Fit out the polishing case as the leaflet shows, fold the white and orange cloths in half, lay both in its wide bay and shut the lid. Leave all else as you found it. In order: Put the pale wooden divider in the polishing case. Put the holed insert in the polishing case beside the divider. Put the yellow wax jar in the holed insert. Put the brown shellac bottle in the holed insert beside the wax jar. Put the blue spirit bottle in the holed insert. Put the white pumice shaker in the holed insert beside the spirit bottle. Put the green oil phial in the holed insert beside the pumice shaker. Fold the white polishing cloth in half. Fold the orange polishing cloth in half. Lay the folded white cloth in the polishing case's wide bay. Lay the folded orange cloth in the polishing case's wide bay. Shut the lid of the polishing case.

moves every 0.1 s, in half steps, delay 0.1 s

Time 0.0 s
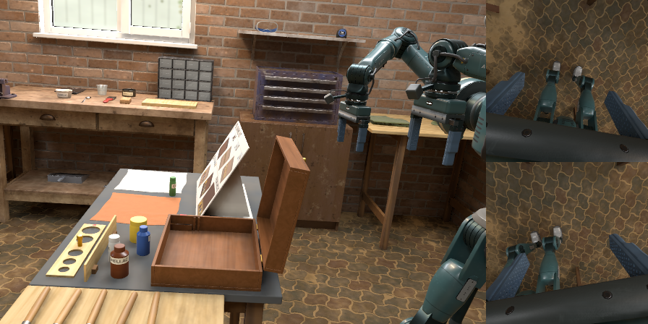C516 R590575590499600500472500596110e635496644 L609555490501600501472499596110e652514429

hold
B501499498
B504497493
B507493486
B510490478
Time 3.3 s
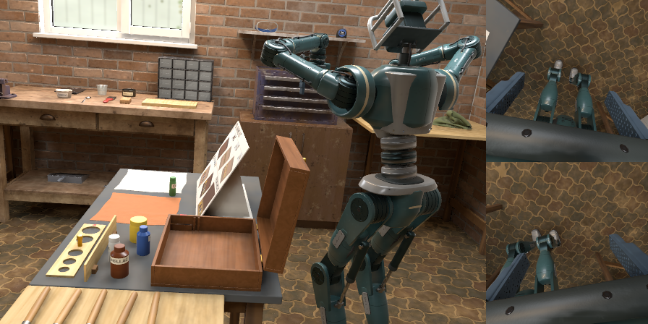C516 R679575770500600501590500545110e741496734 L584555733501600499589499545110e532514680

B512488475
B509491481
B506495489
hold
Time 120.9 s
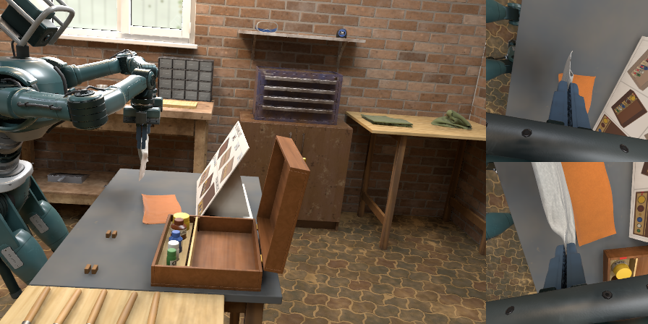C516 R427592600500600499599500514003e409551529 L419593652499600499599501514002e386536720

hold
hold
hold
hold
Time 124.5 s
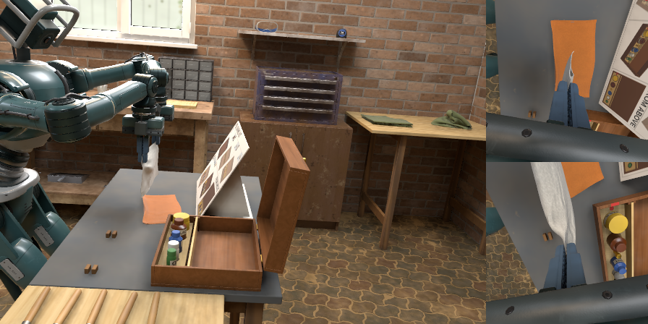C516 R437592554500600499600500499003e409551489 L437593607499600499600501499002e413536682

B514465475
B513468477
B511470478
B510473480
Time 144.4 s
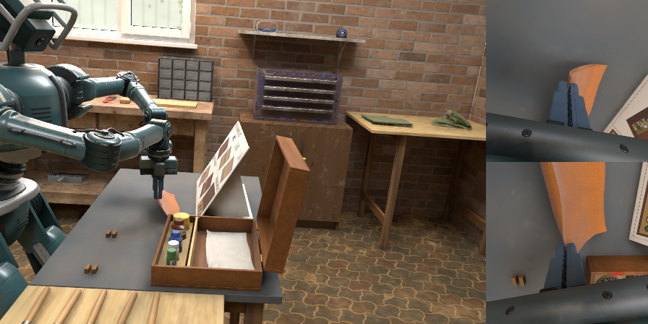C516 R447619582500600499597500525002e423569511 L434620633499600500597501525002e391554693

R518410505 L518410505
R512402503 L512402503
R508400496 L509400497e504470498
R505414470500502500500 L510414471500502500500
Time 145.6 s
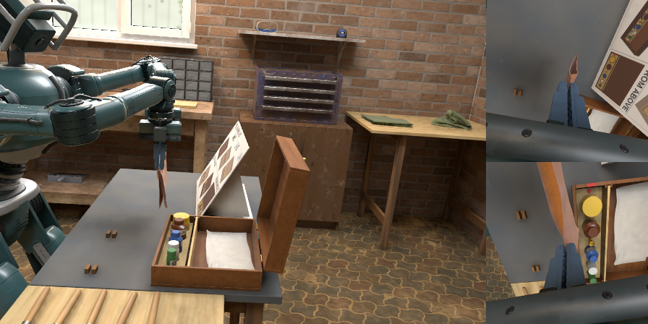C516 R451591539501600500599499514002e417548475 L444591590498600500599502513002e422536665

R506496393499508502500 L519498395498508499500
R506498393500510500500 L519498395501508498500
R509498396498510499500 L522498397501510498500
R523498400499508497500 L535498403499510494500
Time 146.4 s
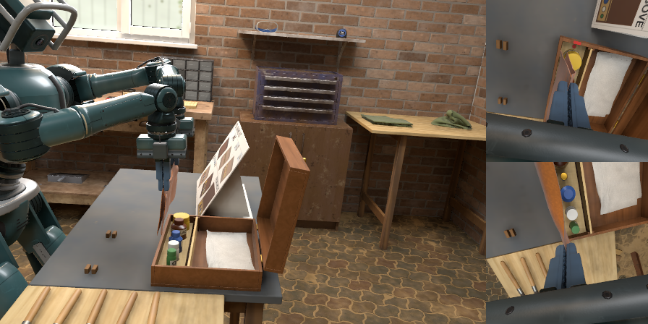C516 R470590502513599500599487503002e404551456 L468591554511599500599489504002e436535626

R614504501500500471500 L617504501500502471500
R614506506500500471500 L615506507500500471500
R611508506500500471500 L612510509502500472500
R599518506500500474500 L600518509502500472500e503512478
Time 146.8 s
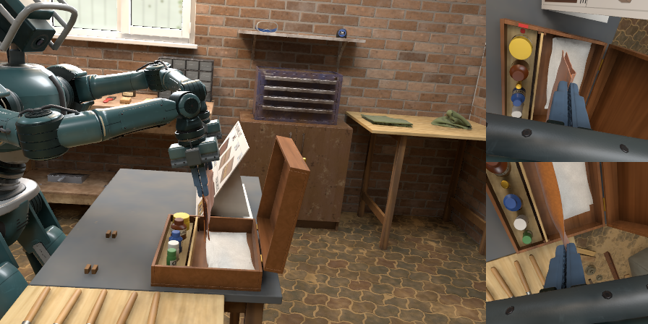C516 R494592503532595501595468503002e411552465 L492594555531595500595469503002e437538620

R583528505501500477500 L585528509502500475500e502518482
R570538506501500477500 L572540507500500478500e505524482
R560548506500500478500 L562548508500500481500e504532486
R552554505500500481500 L553554506500500481500e506534484
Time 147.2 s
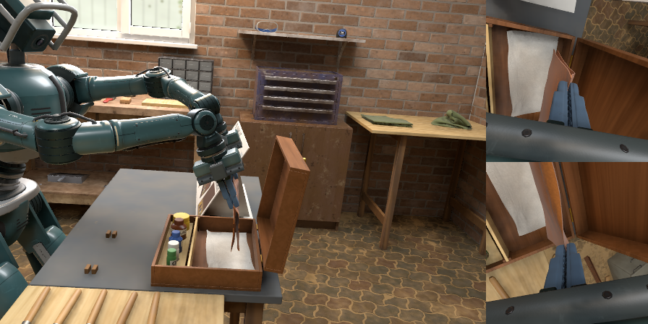C516 R509602504546589501589454503002e415557471 L507603555545589501589455503002e437543615

R544558505501500484500 L544558505501500484500e502538489
R524564504501500496500 L524562504501500496500e504540483
R501566503501500510500 L502568504501500510500
R480566501499500523500 L480568501500500522500
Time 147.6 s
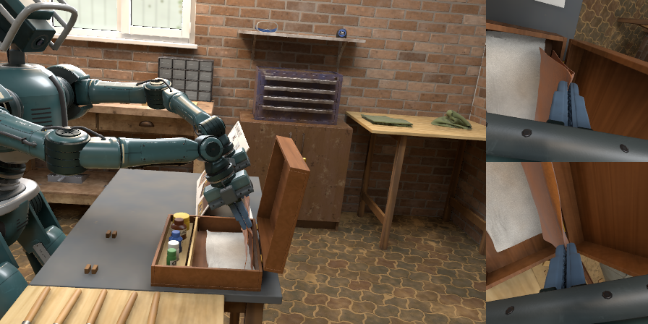C516 R513614504547589501588453503002e417564476 L511616556545589501589454503002e438552611

R464564500499500531500 L464564500499500531500
R457558500499500531500 L457558500498500532500
R455554499499500531500 L456552497499500531500
R454546501498500528500 L453546498500500526500
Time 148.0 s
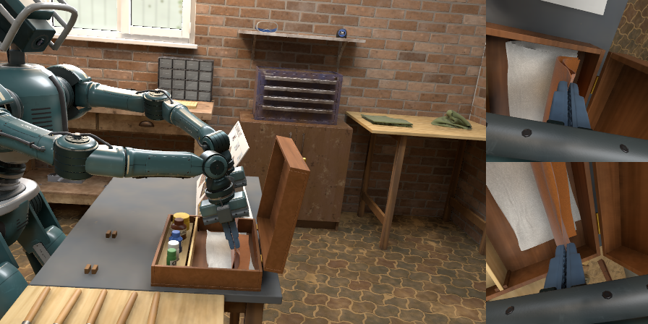C516 R504628504525597501597475503002e419568482 L502629555524597500597476503002e437560608

R454540501499500523500 L452542500499500523500
R452540500499500523500 L451540501499500523500
R453538498500500522500 L452536500500500522500
R458532498500500519500 L458534498500500522500
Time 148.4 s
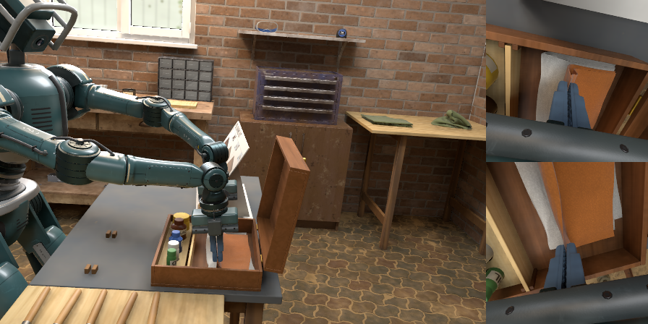C516 R493637503506600500600494503002e418571482 L490638555505600500600495503002e437565608

R462526499499500516500 L465526498501500517500
R478516500499500512500 L478516500501500510500
hold
hold
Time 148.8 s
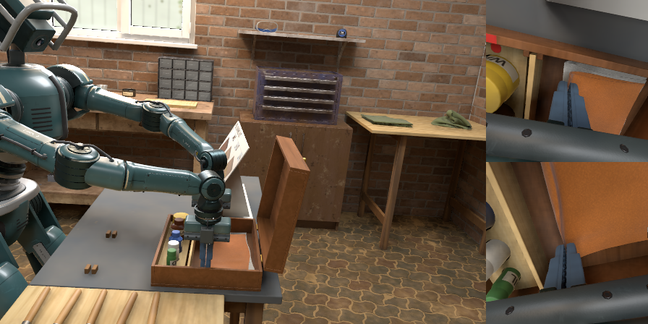C516 R489640504499600500600501503002e418573483 L486641555498600499600502503002e436567607

hold
R500500500501500498520 L500500500500500500520
hold
hold
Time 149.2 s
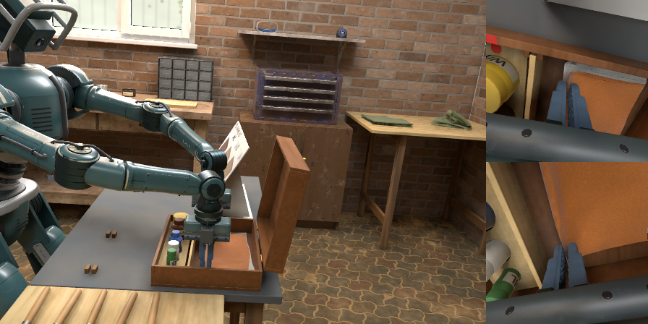C516 R489640503500600500600500503020e418573482 L486641555498600499600502503019e436567607

R500500500
R500496500 L500496500
R500476500 L500480500
R500452500 L500458500
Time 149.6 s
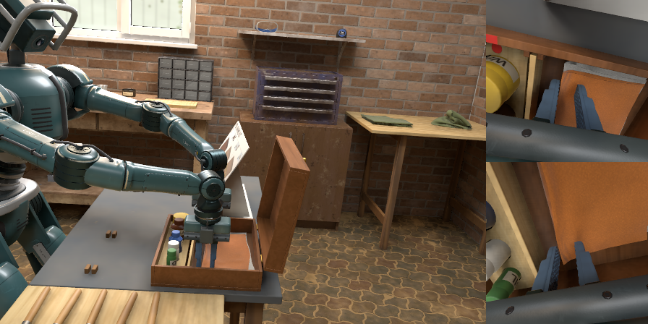C516 R489638503500600500600500504022e418572481 L486639555498600500600502503022e436566608

R500428500 L500436500
R501410498500498500500 L500420500
R511406498498488492500 L501408496498494496500
R521412494499476480503 L501404491497486493503
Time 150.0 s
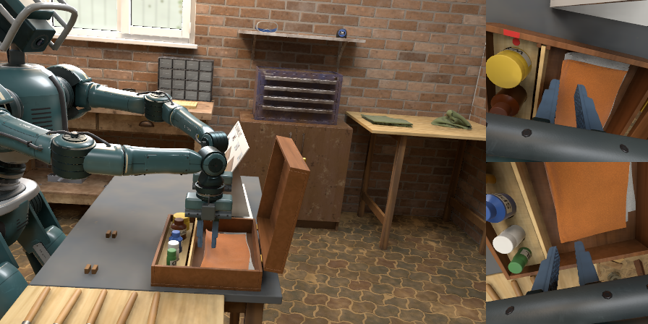C516 R491617503505600499599495510023e417563477 L487620554501600499600499507023e438557612

R531436489497462469500 L499412483496470485500
R540456486494452462500 L500422471491456477503
R543468485489450459500 L500428467486448474500
R543468485484450458503 L500430467484446473503
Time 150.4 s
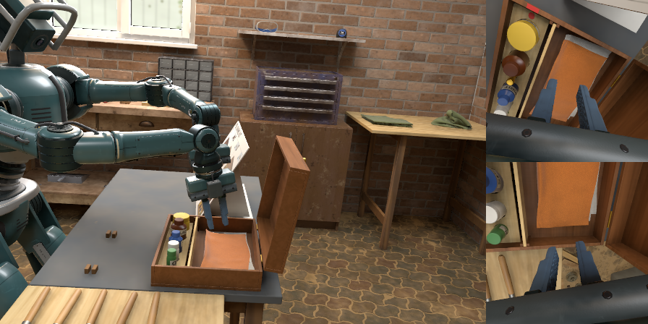C516 R498608500530595500587473540025e413560468 L487604549516599495593486535028e438545615

R542466487482452459500 L500432467482448476500
R542464487478454457500 L500432467478448476500
R542464487474456456500 L500430467475450476500
R540464486470460458504 L500430467472450477505
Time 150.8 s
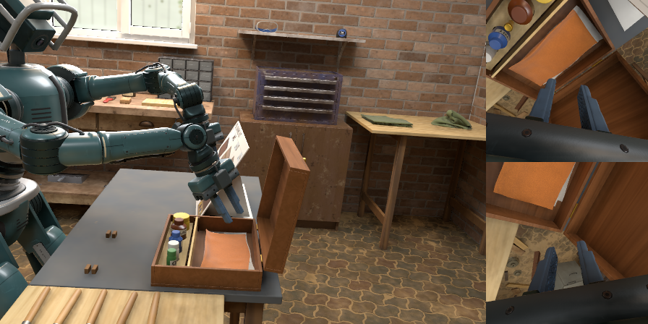C516 R508600498559581501555459573028e409559461 L487589542538592491568479570031e436536616

R540464486467462459500 L500430467469452477500e487456491
R540462486464464457500 L499430468468454476503
R539462485462466456500 L498434470468458479500
R538462487461470457503 L499440473469464482500
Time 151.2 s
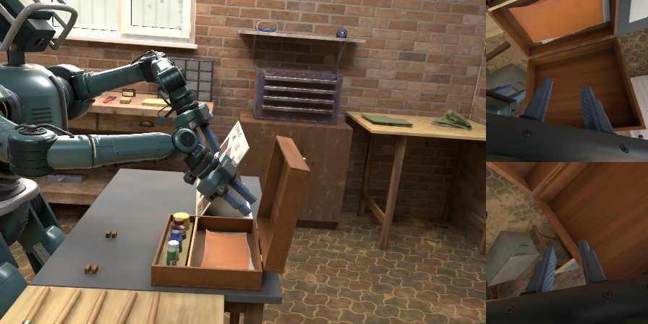C516 R517592494582558501519470594032e405560457 L487573535557581488536489593039e433528614

R535464487459476461500 L500454478474472488500
R533466490461480465500 L500470486481482492500
R525474490471486471500 L502486494
R516482494478492478500 L501496498498498499500
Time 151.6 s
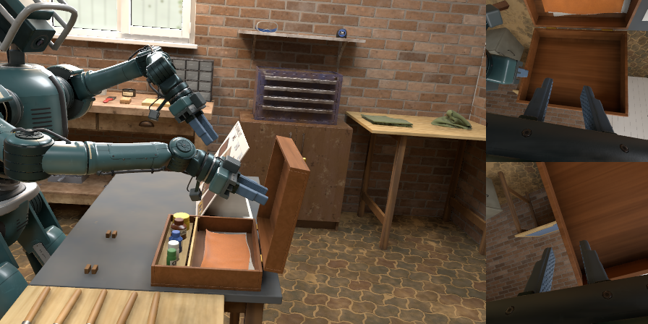C516 R524584492594533502499498600035e405562457 L487566532564575486521501598039e432525612

R509490497488496489500
hold
R500500500
hold
R501502498501500498497
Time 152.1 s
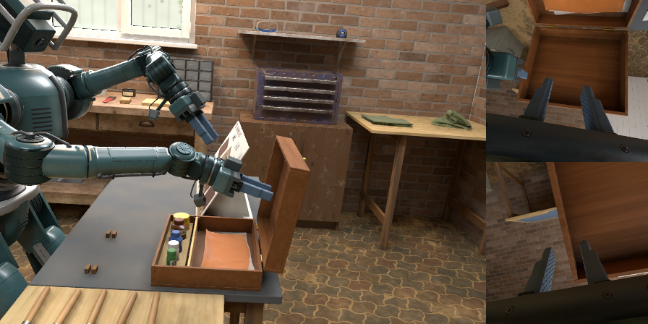C516 R525583492595530502497501600035e405563457 L487566532564575486521500598039e432525612

R513504499
R527506499502502501492e517494521
R538506501e525492531 L500500500
R541508503500500500497e531492537
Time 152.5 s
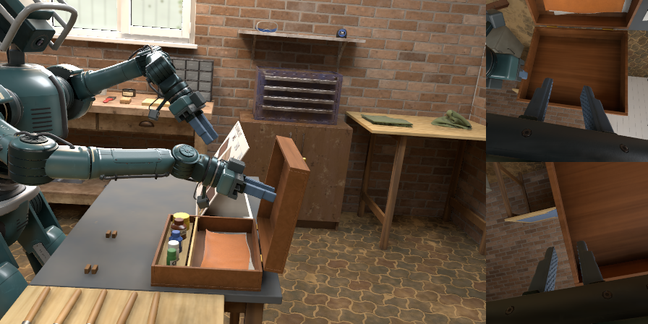C516 R529584492595530502498500600027e408562461 L487566532564575486521500598039e432525612

R537510503e523498534
R529502500500500500476
hold
R503500499
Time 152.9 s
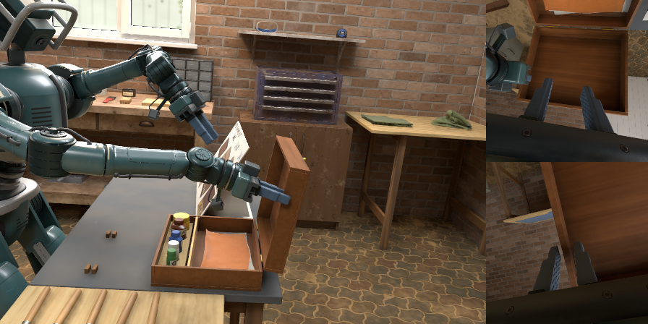C516 R536585492595531502498501600011e412562467 L487566531564575486521500598039e432524612

hold
R497500498
R478498497
R453496498501502503500
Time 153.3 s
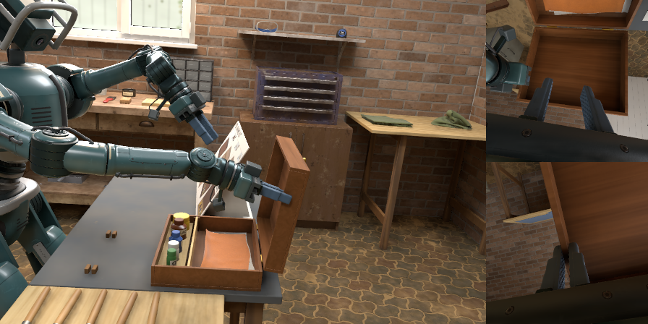C516 R535585492595530502497501600008e411562465 L487566532564575486521500598039e432524612

R430500497501500506500
R416504497500500507500e450496438
R413514497500502507500e447498443
R414520496500502507500e447504450
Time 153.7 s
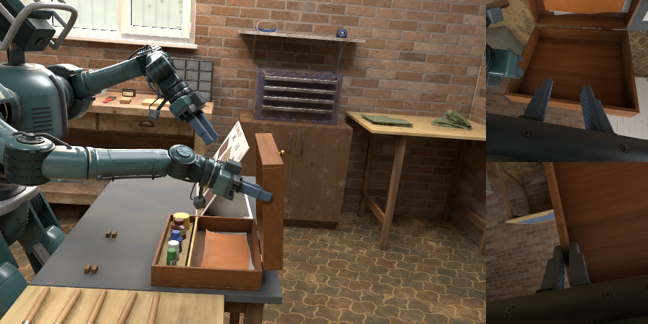C516 R520585491595532502498501600008e400563452 L487566532564575486521500598039e432525612

R417528498e448510459
R423534497502502508500e452506464
R439532498502502508500
R459526497
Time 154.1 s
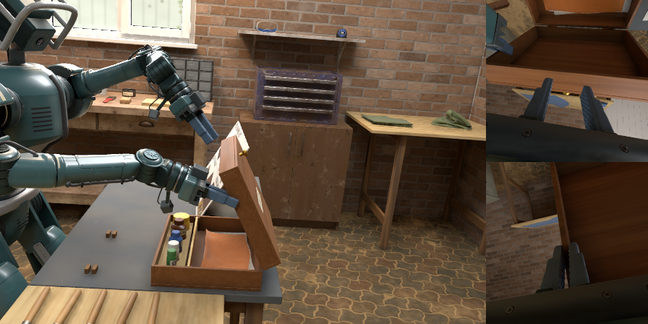C516 R502592491594534502498501600008e390566444 L487566532564575486521500598039e432525612

R479514498
hold
hold
R501500498501500503500
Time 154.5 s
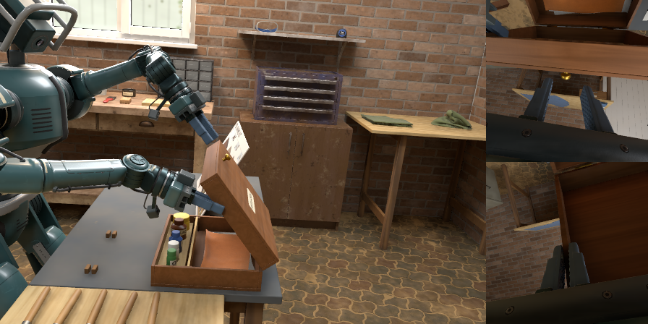C516 R499594491594535502498500600008e388567443 L487566532564575486521500598039e432525612

hold
L507506497
L519514493501500503500
L531520489501498503497
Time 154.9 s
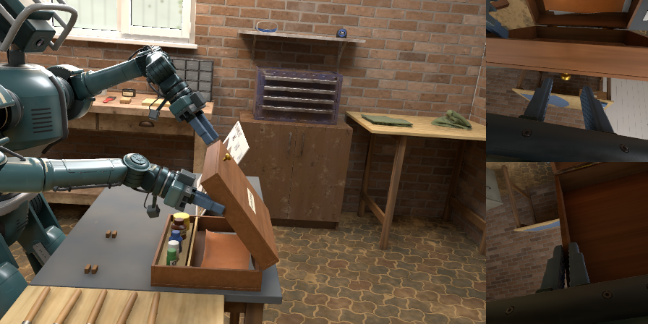C516 R499594491594535502498501600008e388566443 L488567531564575486521500598039e432526611

L538524487502498504500
L537528488502500504500
L529528493501500503497
L521528497500500500494
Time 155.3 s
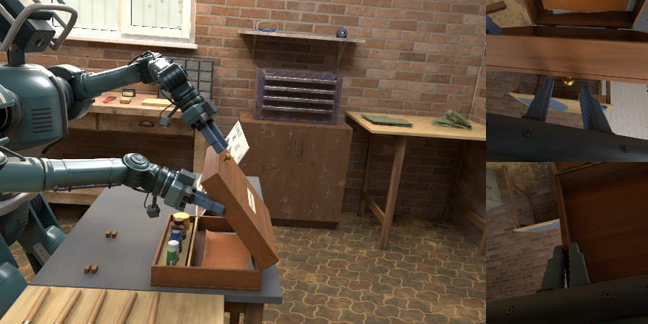C516 R499594491593535502498501600008e388566443 L496573529561578487520500598033e433531605

L517526499
L512520501498500499481
hold
L502502501500500500500
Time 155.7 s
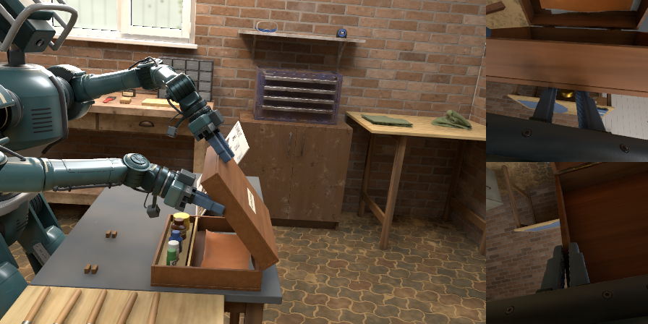C516 R499594491593535502498501600008e388566443 L499577529562577487520501598018e434534604

L500500500
hold
hold
R498502499501500503516
hold
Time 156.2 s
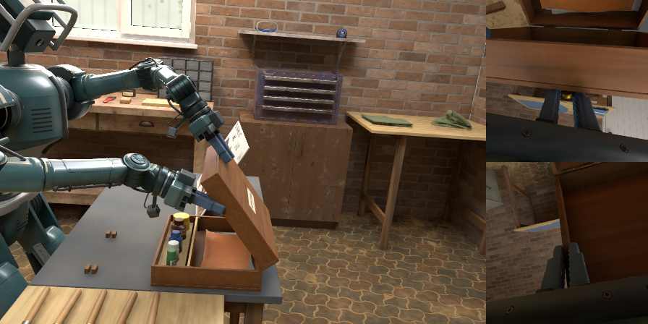C516 R499594491593536502498501600008e388566443 L499577529562577487521500598017e434534604

R500500500
hold
R490498501
R469492499501500503500
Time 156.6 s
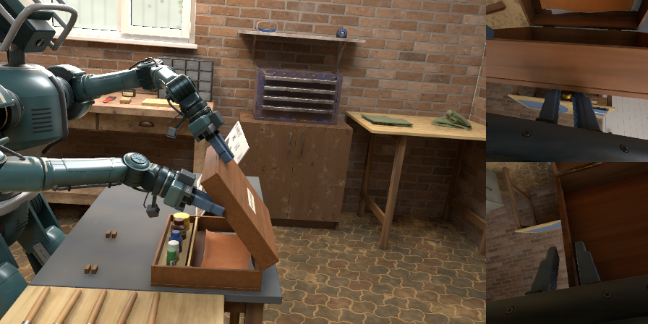C516 R498594490593537502498500600024e387566443 L499577529562578487521500598017e434534604

R445484497500500507500
R424478495498500511500
R418488482498500513500e441474470 L496504499
R423510461500500514500e429478470 L484508499501500498500
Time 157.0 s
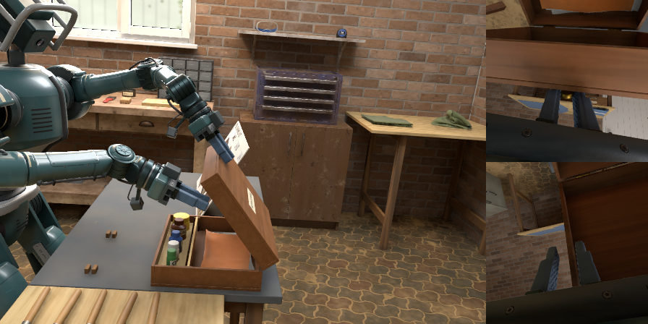C516 R485590489591542502498501600024e377562437 L499578529562577487521500598017e434534605

R434534440500500514500e422488472 L462520499499500497500
R452554427498500513500e431492478 L437536497499500494500
R467560427499498512500 L426550496498500492500
R472556431501500510500 L426558496497500493500
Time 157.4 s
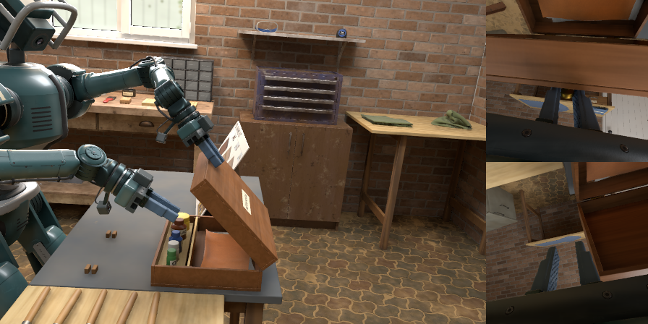C516 R472599475586551501498502600024e362560432 L488583528565575487521499598017e434533608

R476550438501500510500 L430564497497500493500
R484536456499500509500 L437568497496500492500
R489522473 L443574496497500491500e504522483
L447578496498500492500e502526475
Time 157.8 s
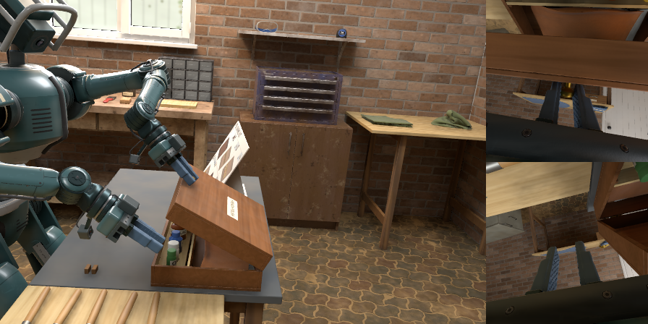C516 R467609463582557501497502600024e356559431 L472599528570570485521500598018e435537607

R499502497 L456574497497500493500
L469560496498500496500
L481542497498500496500
L485530497
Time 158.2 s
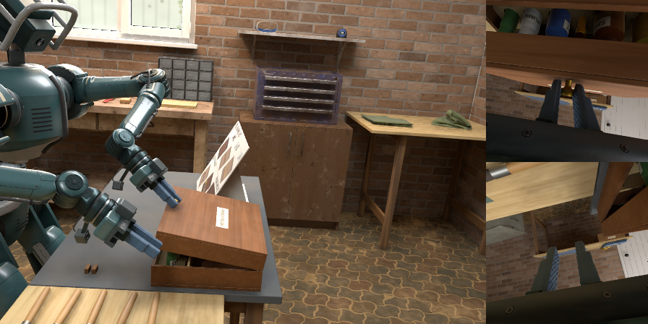C516 R467609463582557501497502600024e356559431 L465612528573567485520500598018e435544603

L489522498499500497500
L492516497
L495508497
L495506497
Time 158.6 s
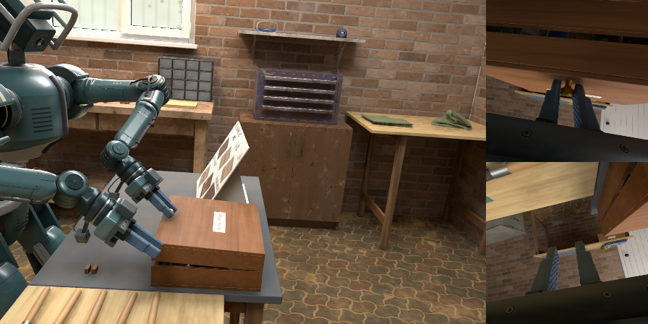C516 R467609463582557501497502600024e356559431 L463618528574565485520499598018e435547601

L495506497
L497504498498502499500
L497502498
L497502498
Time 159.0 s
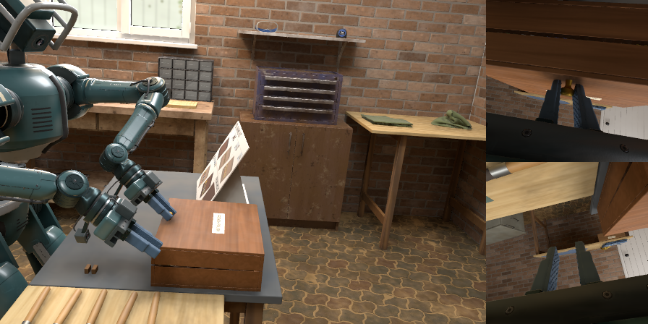C516 R467609463582557501497502600024e356559431 L463619528575565485520500598018e435548601

L497502498
L497502498
L497502498
L495504497500500500500
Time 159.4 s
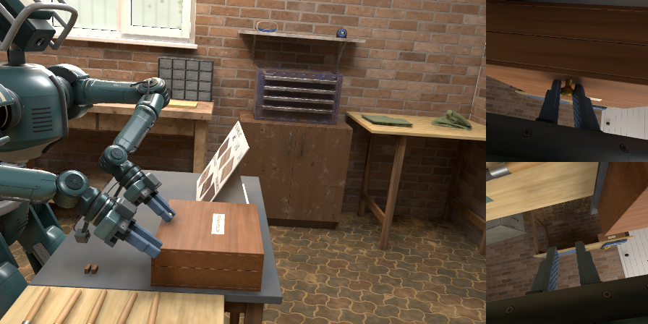C516 R467609463582557501497502600024e356559431 L462620528575564485520500598018e435549601

L495506497
hold
hold
L500500500500500500500
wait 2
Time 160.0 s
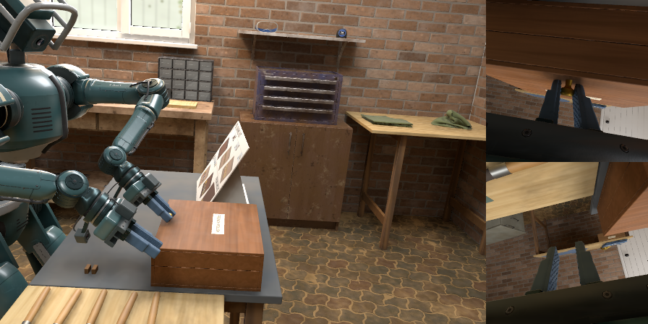C516 R467609463582557501497502600024e356559431 L462620528576564485520500598018e435549601

hold
L500500500500500500523
hold
hold
L500500500
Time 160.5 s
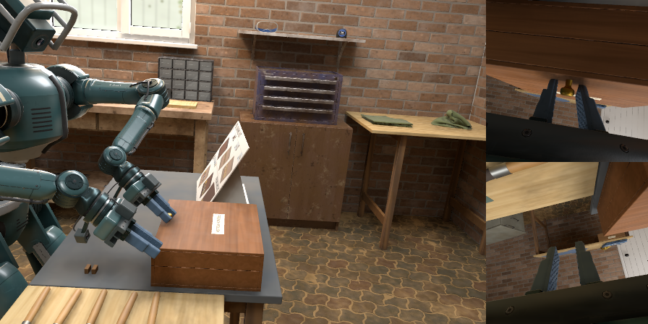C516 R467609463582557501497502600024e356559431 L462620528576564485520500598035e435549601

hold
hold
L496496499
L482482502501502503500
L466464504
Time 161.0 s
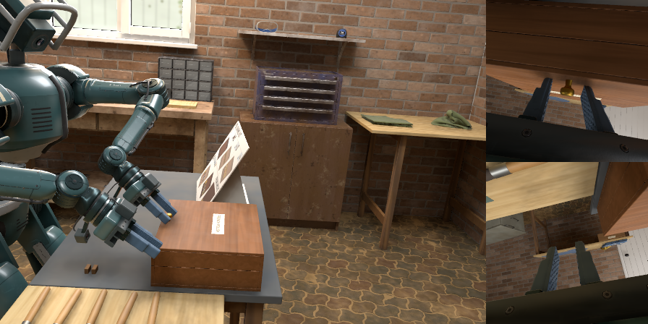C516 R467609463582557501497502600024e356559431 L461619528575564485520500598041e435548601

L457446507
L453434510
L452432511
L455440511e492458502
